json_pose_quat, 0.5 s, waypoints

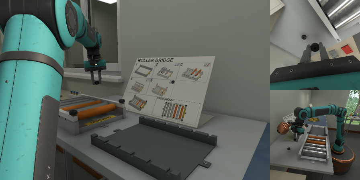R 821 369 133, 22 9 -97, -67 73 -8, 25. Camera 14 -207 248, 91 39 -16, 39 -92 -1
{"arm": {"position": [0.821, 0.369, 0.133], "rotation": [0.122, -0.365, 0.923, 0.002], "gripper": 0.025}}

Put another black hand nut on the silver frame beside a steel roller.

{"arm": {"position": [0.788, 0.452, 0.123], "rotation": [0.011, -0.283, 0.959, 0.000], "gripper": 0.000}}
